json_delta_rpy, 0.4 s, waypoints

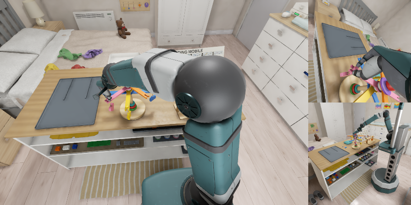R 497 351 1019, 2 2 -100, 80 60 3, 5, tips 16 31 124, 16 58 126, 7 44 68. Base. Head -5 50. Camera 17 166 1525, 64 -6 -77, -10 -100 0

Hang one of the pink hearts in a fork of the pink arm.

{"arm": {"position": {"x": 0.0, "y": 0.0, "z": 0.1}, "rotation": {"roll": 0.1, "pitch": 0.1, "yaw": 0.4}, "grip": 0.18, "thumb": {"thumb_x": -0.4, "thumb_y": -7.4, "thumb_z": 0.1}, "index": {"index_x": -1.0, "index_y": 10.0, "index_z": -0.3}, "middle": {"middle_x": 0.0, "middle_y": 0.0, "middle_z": 2.0}}, "base": {"forward": -0.1, "left": 0.0, "turn_left": 0.0}, "head": {"pan": -0.1, "tilt": 0.0}}
